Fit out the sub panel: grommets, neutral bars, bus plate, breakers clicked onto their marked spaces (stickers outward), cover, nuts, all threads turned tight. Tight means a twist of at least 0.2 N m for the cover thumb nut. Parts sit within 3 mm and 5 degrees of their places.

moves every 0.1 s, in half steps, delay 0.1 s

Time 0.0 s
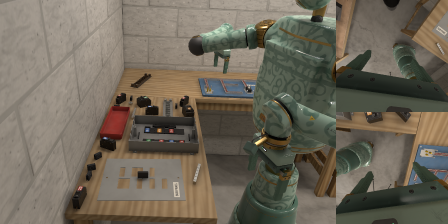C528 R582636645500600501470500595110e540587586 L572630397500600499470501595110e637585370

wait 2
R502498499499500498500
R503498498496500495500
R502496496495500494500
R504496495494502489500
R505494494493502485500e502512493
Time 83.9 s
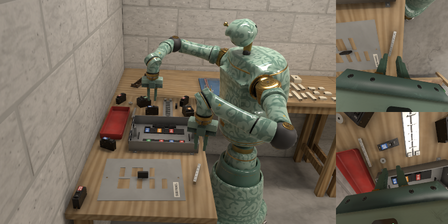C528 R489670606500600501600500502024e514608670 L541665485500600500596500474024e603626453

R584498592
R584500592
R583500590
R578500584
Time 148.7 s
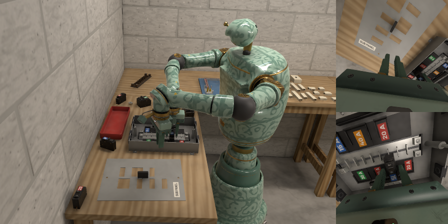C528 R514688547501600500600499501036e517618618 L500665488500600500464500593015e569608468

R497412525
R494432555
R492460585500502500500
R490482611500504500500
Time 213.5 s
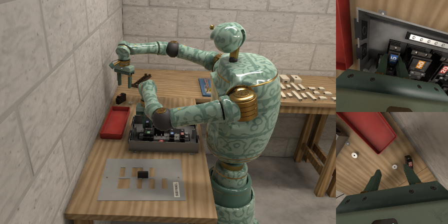C528 R444664634500600500412500548062e513612657 L481692565500600500600500500023e502639497

hold
L501498502
L501496502
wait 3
R493502521495500504481 L501496502502502499513
R486504544489500506500
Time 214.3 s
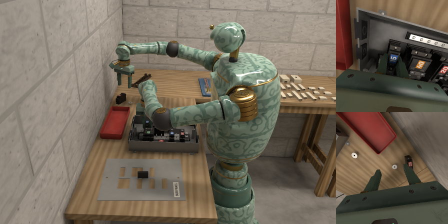C528 R444664634500600500412500548056e513612657 L481692565500600501600500500023e502639497

R481506563485500507500 L501496502500500500500
R477508571482500509500 L502494499
R480510566485500509500 L502474499
R483512553489500509500 L502448499
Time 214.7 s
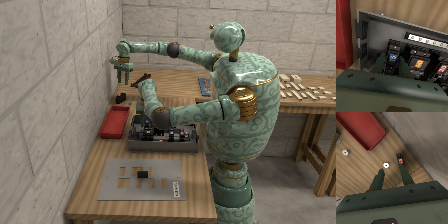C528 R439666648494599488412501548043e515615661 L481690565501600501600499500036e502638497

R488524540492500506500 L501418494500498500500
R492538529494500505500 L501398489500494500500
R495544516497500502500 L501398469500484500500
R495542506 L503412445499470498500
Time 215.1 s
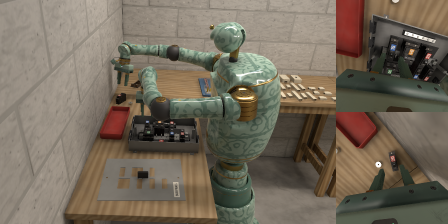C528 R437673656490598482412500548043e515619661 L481672564500600501600500503036e500626495

R496528498 L503442412499454498500
R499514498 L504472388500442500500e518466395
L506490377500436500500e527482388
R500502500 L505498372499432498500
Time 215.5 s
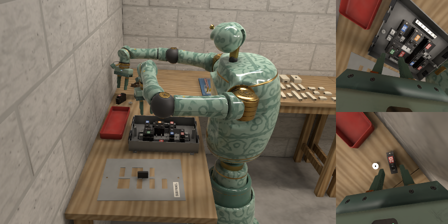C528 R436679656490598482412500548043e514622659 L482661544499600501592500538036e501614478

L504500371499432498500
L504500371499432498500
L505500372499432498500
L506502371499430498500
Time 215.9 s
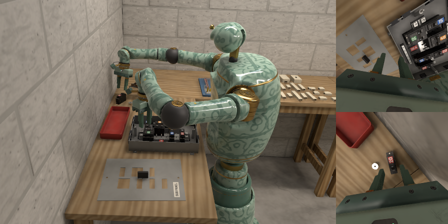C528 R436679656490598482412500548043e514622659 L482661516499600501562500579036e511610454

L506502371499432498500
L505500375499434498500
L506500390499442498500
L503504409499452498500
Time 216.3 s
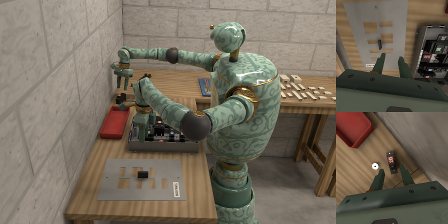C528 R436679656490598482412500548043e514622659 L483661490500600500517500599036e527609435

L502516440499468498500
L501524469500482500500
L502518486
L502506496498498501500
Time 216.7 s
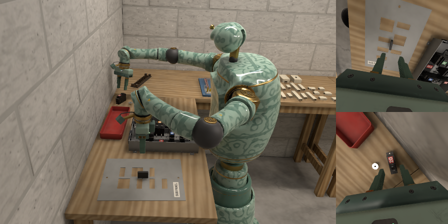C528 R436679656490598482412500548043e514622659 L483664479500600501496499600036e535611429

R503498500
hold
L502500499
R500502500
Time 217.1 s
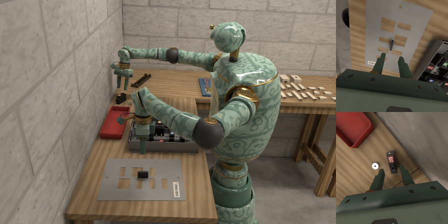C528 R436679656490598482412500548043e514622659 L483665478500600500495500600036e535611429

R499518498500498500500
R500536497500496500500
R500550497
R500554500
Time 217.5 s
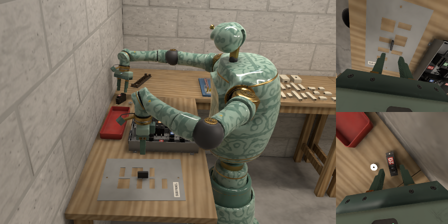C528 R436684656491598482411500546043e513624658 L483665478500600500495500600036e535611428

R501548502
R502536499
R500518500
hold
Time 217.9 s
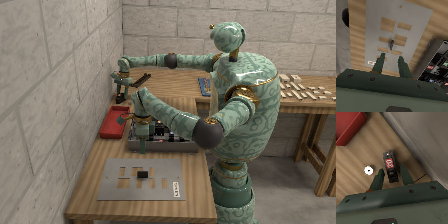C528 R436694656491598482411500546043e512629656 L483665478500600500495500600036e535611429

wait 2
R502500499500500500460
R502500499500500500460
R501498502500500500460
R501498502500500500490
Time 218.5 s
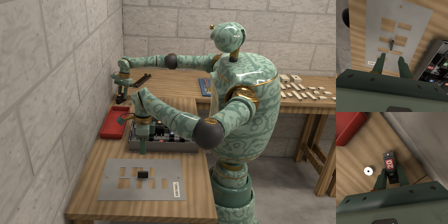C528 R436694656491598482411500546023e512630655 L483665478500600500495500600036e535611429

R503486500500500500490
R506464498500500500490
R509446498
R509436495
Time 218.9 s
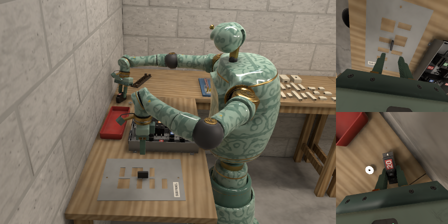C528 R436691656491598482411500546023e513628657 L483665478500600500495500600036e535611429

R507438489500498500500
R508440484
R513442475500496500500
R521440466499494498500
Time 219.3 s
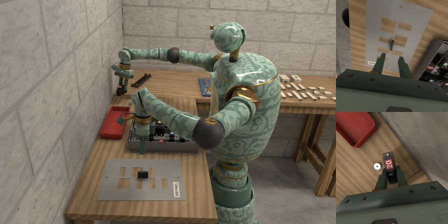C528 R438678654491598482411500546023e516622662 L483665478500600500495500600036e535611429

R533442444499492498500
R546448422498490501500
R555462407498488501500
R561480399499486498500
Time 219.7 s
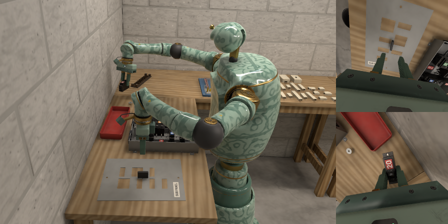C528 R444666642491598482409499541023e520617667 L483665478500600500495500600036e535611429

R563492395499486498500
R562496394499486498500
R563498395499486498500
R565498394499486498500
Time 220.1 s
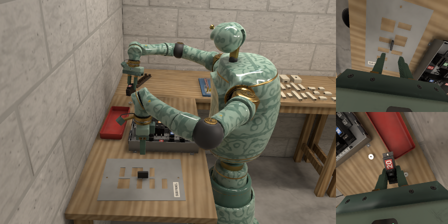C528 R458663620493598481405499531023e522617669 L483665478500600500495500600036e535611429

R565498394499486498500
R565498394499486498500
R565498394497484500500
R565498394497484500500
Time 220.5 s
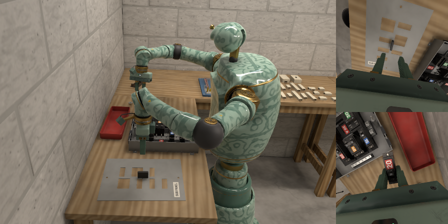C528 R471663597496598481402500521023e518618665 L483665478500600500495500600036e535611429

R565498394499486498500
R566498393499486498500
R565498394499486498500
R564500397499486498500
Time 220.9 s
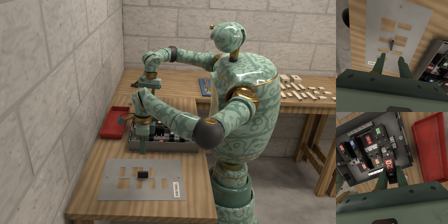C528 R485663574498598480401500510023e510619653 L483665478500600500495500600036e535611429

R561512402497486500500
R554532413497488500500
R541558433500492500500
R527582459500494500500
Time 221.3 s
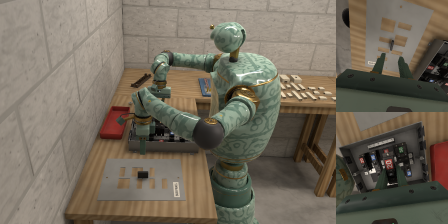C528 R498666553500598480400500501023e503622636 L483665478500600500495500600036e535611429

R513582480
R505566494
R503544500
R501522502e502508503
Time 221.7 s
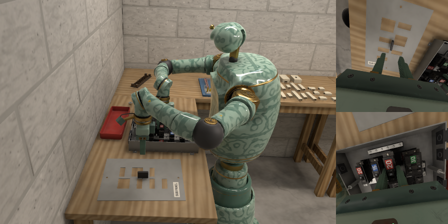C528 R502683547501598480400500498023e503632631 L483665478500600500495500600036e535611429

R498508501e500498503
R498504501
hold
hold
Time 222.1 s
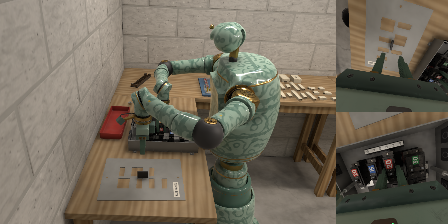C528 R501686547501598480400500498023e503633631 L483665478500600500495500600036e535611428

hold
R502500503
R502502506
R502504509497500500500
R502506509497498500500
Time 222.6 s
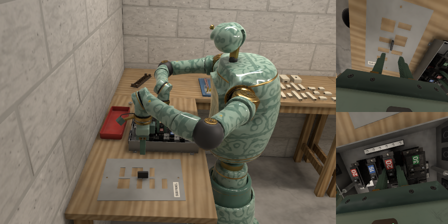C528 R502687548501598480400500498023e503633632 L483665478500600500495500600036e535611428

R501508507
R501508504
R501508502
R500510500
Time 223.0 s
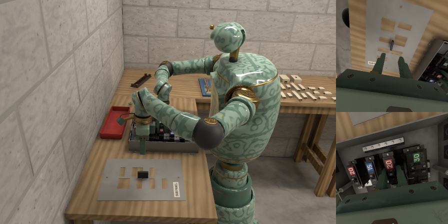C528 R502688549501598478400501497023e504635634 L483665478500600500495500600036e535611428

R500510500
R501510502
R501510502
R500510500
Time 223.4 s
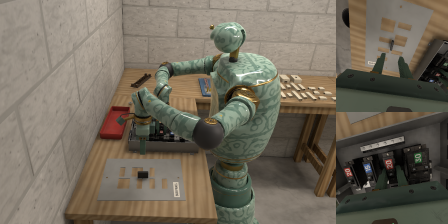C528 R502691549501598478400501497023e504636634 L483665478500600500495500600036e535611428

R500510500
R500514500
R500518500
R500524500 L498500501
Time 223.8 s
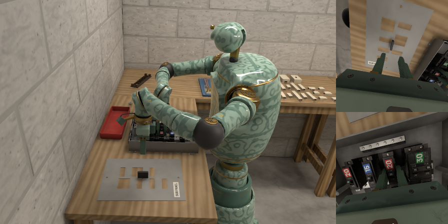C528 R502692549501598479400501497023e504637633 L484665478500600500495500600036e535611429

R498528501
R498500501
hold
L500498500
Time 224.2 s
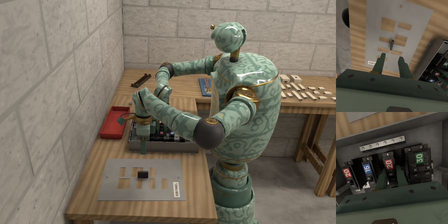C528 R502692549501598479400501497023e504637633 L484665478500600500495500600036e535611429

hold
hold
hold
R500498500
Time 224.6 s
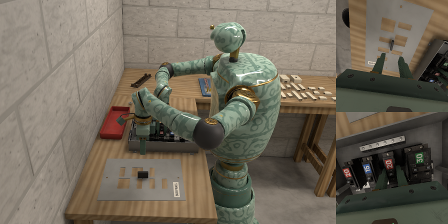C528 R502692549501598479400501497023e504637633 L483665478500600500495500600036e535611428

R500496500
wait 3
R500496500498500501513 L502518499500500500493
L500538497
R501496502 L500546497
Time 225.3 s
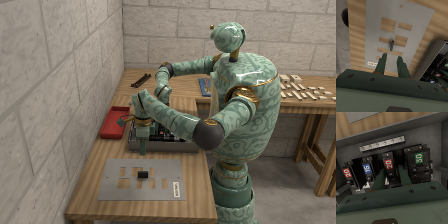C528 R502691549501598478400500497036e504637633 L483668478500600500495500600029e535612428

R500494500 L500542500
R500474500 L501528502
R503448500 L502514499
R503420500500498500500 L502506499
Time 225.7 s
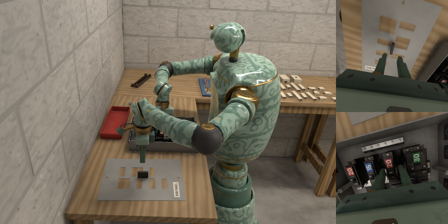C528 R501687549501598478400500497036e504635634 L483675478500600500495500600029e535616428

R501400504500492500500
R496394518502474499500
R492404532502454499500
R486438541503436500500
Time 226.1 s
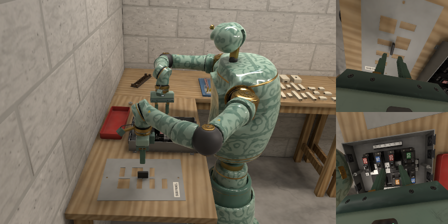C528 R501666552504598479401500483036e502623635 L483676478500600500495500600029e535616428

R484474548504428502500
R482492552504426502500
R482498552504424502500
R482500552504424505500
